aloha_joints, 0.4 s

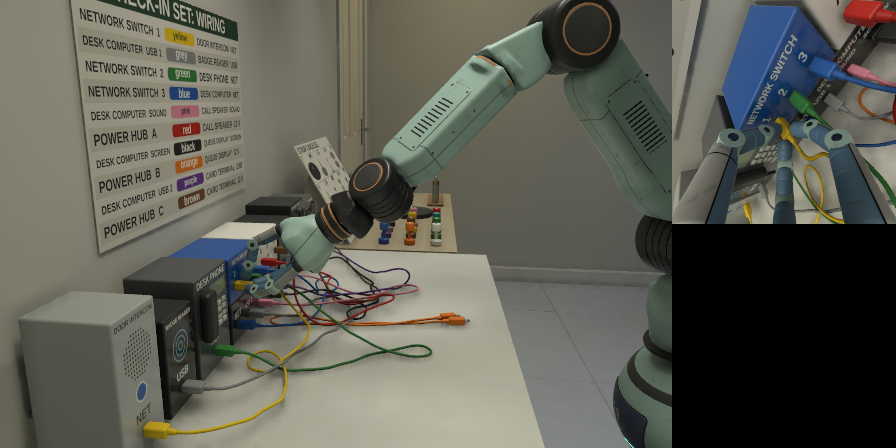R joints -16 17 106 59 -16 129, 640 124 106, 81 1 -58, -58 0 -81, 13, tips 0 -11 146, 13 9 147, -13 9 147. Torso joints 115. Base. Camera 354 903 381, 18 -96 -22, -98 -19 -1
[-0.272, 0.300, 1.845, 1.025, -0.284, 2.246, 0.09, 0.000, -0.011, 0.146, 0.013, 0.009, 0.147, -0.013, 0.009, 0.147, 0.115, 0.000, 0.000, 0.000]

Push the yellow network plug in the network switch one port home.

[-0.270, 0.312, 1.832, 1.002, -0.289, 2.267, 0.00, 0.000, -0.013, 0.146, 0.010, 0.005, 0.147, -0.012, 0.005, 0.148, 0.115, 0.000, 0.000, 0.000]
